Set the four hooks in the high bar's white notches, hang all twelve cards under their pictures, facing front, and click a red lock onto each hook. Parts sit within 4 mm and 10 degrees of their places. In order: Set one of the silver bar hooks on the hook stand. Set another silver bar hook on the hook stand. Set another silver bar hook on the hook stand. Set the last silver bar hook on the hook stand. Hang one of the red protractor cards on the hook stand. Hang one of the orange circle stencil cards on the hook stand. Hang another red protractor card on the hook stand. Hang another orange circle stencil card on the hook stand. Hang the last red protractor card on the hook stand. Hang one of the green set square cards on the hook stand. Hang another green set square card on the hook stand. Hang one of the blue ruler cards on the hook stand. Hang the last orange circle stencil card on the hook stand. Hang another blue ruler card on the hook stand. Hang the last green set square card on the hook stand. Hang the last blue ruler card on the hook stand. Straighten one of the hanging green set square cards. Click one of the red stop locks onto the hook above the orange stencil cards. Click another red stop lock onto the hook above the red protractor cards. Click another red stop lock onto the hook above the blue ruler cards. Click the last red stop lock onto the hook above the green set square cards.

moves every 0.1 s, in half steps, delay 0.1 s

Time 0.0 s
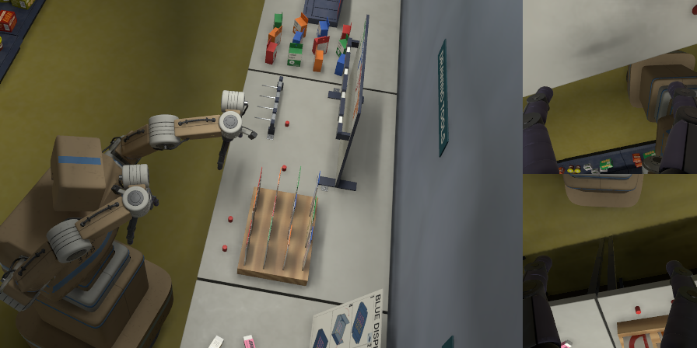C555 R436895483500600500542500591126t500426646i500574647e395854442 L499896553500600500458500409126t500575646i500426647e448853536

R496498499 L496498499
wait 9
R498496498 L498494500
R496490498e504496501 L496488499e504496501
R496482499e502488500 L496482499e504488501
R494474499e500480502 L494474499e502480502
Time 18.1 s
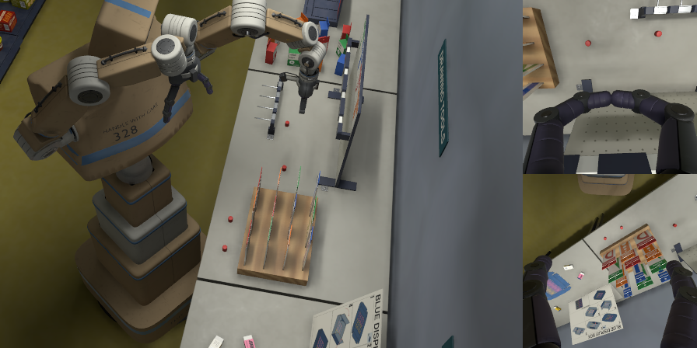C555 R470798516507600493571500571126t500426646i500574647e414760496 L557863574500600501516499599000t500509629i500495630e506764565

L533452450e513506506
L520468468e514508502
L506486485e512508500
L501492494e508504501
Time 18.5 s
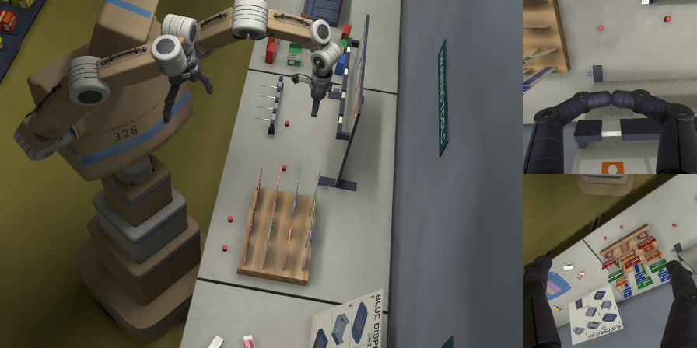C555 R470798516507600493571500571126t500426646i500574647e414760496 L564855565500600501516499599000t500509629i500495630e507765565

Le506502501
hold
hold
L486512516
L476530533t500501500i500499500
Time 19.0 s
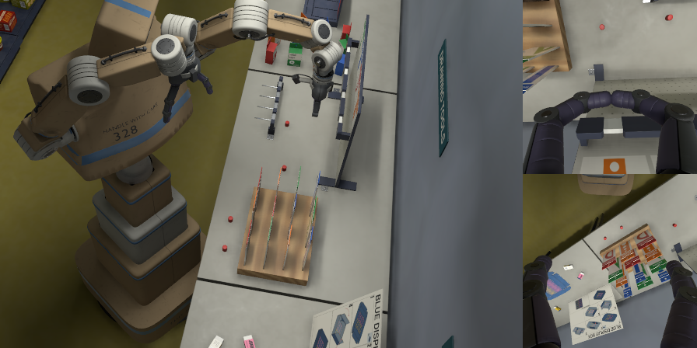C555 R470798516507600493571500571126t500426646i500574647e414760496 L564855564500600500516500599000t500509629i500495630e507765564

L461552553t500505500i500493500
L453566567t500508500i500489500
L448574572
L448576576
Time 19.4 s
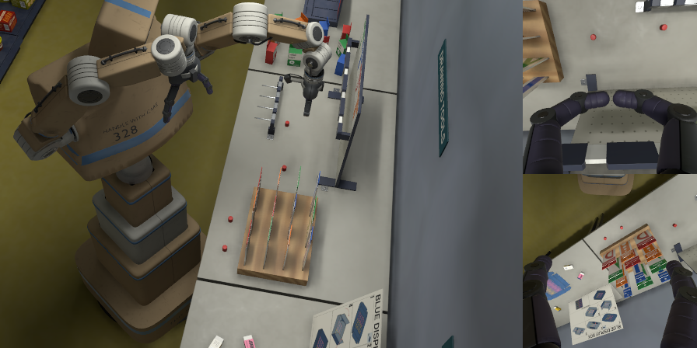C555 R470798516507600493571500571126t500426646i500574647e414760496 L558865574500600500516500599006t500513629i500490630e507767562

L448574574
L448576574t500500501i500500501
L448576576e559540526
L448574576e564544537
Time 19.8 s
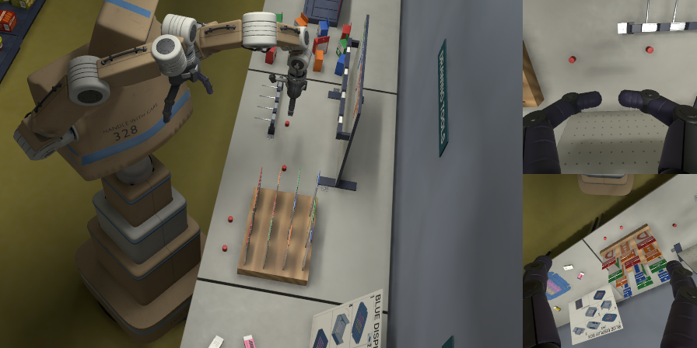C555 R470798516507600493571500571126t500426646i500574647e414760496 L548881589500600500516500599016t500517630i500484630e515774562

L448574574e567552545
L449572570
L456560561
L468540544
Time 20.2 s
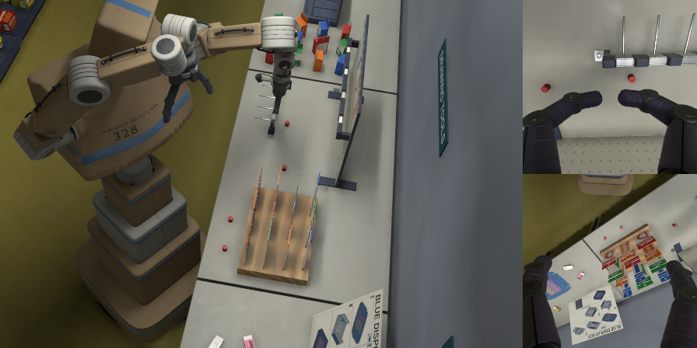C555 R470798516507600493571500571126t500426646i500574647e414760496 L537898604500600500516500599015t500517630i500485631e529784571

L481520522
hold
L496496499
hold
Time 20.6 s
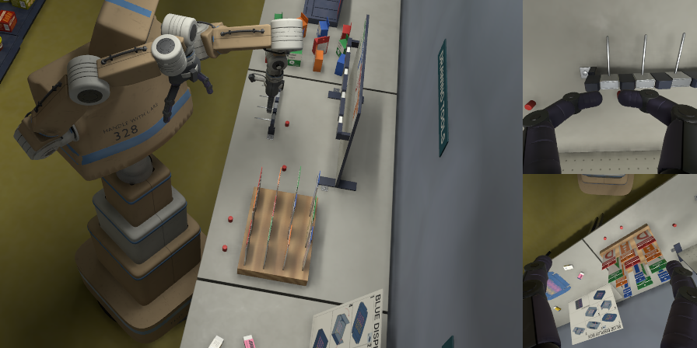C555 R470798516507600493571500571126t500426646i500574647e413760496 L533904610500600500516500599015t500517630i500485631e534790577

L498498500
L496508499
L494520501
L492536501
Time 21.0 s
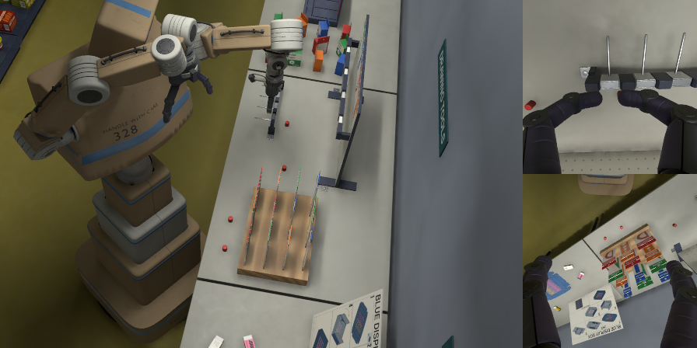C555 R470798516507600493571500571126t500426646i500574647e414760496 L533904610500600500516500599015t500517630i500485631e534790577

L490548501500500500500
L488556500
L490556501
L494546499
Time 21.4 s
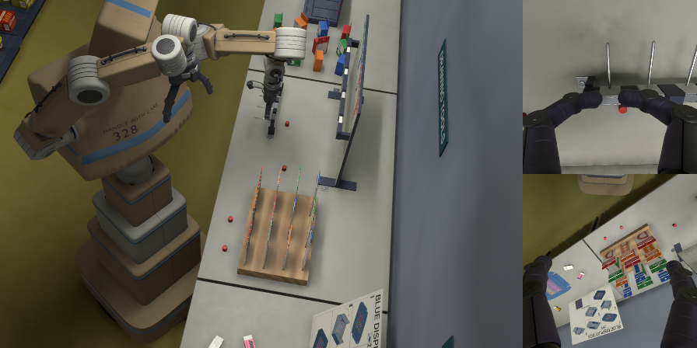C555 R470798516507600493571500571126t500426646i500574647e414760496 L532914610500600500516500599015t500517630i500485631e538800578

L496536499
L498524500
L498512500
L498504500
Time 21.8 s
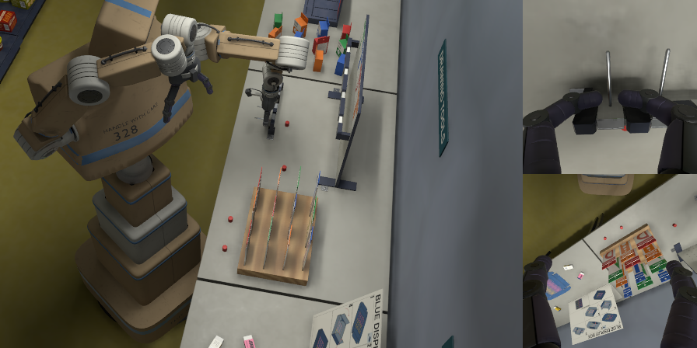C555 R470798516507600493571500571126t500426646i500574647e413760496 L532923610500600500516500599015t500517630i500485631e540808578

hold
hold
Lt500495500i500506500
hold
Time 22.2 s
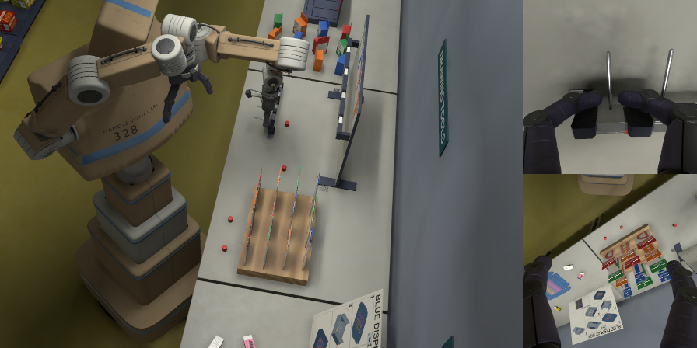C555 R470798516507600493571500571126t500426646i500574647e413760496 L532924610500600500516500599015t500516630i500485631e540809578

Lt500495500
Lt500496499i500506499
Lt500496500i500506500
Lt500496500i500505500
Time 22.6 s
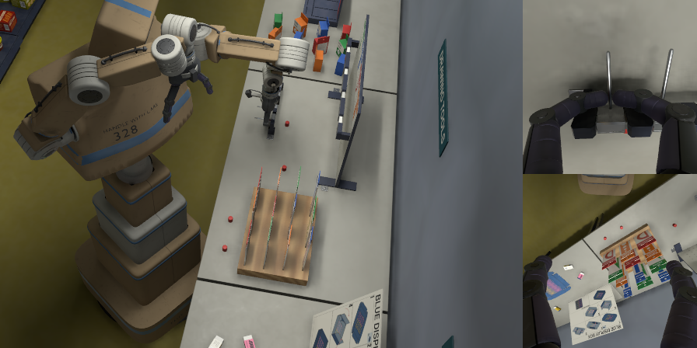C555 R470798516507600493571500571126t500426646i500574647e414760496 L532924610500600500516500599002t500510630i500492631e540809578

Lt500496500i500501500
Lt500498498i500505496
hold
Lt500497497i500508496
Li500506497
L496496501i500507497
L496488501
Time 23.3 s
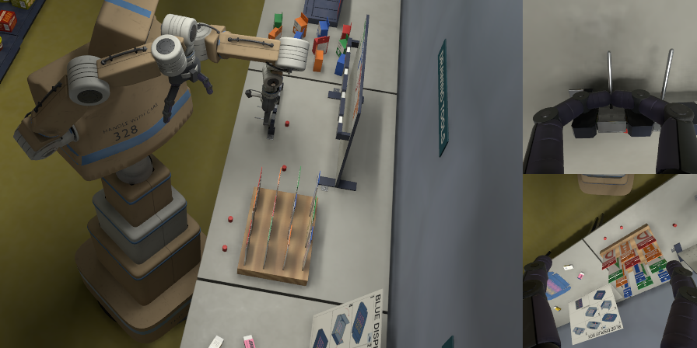C555 R470798516507600493571500571126t500426646i500574647e414760496 L532923610500600500516500599000t500508630i500494630e540809578

L498476502t500496498i500508496
L498456500
L496440498t500495497i500509495e486442498
L501426492t500494496i500510494
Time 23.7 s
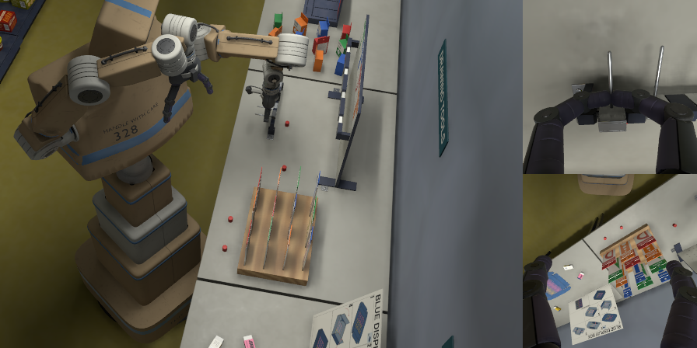C555 R470798516507600493571500571126t500426646i500574647e413760496 L532917610500600500516500599000t500509630i500494631e539805578

L508418485
L518410472t500493496i500511493
L525406461t500492495i500512492
L533404450
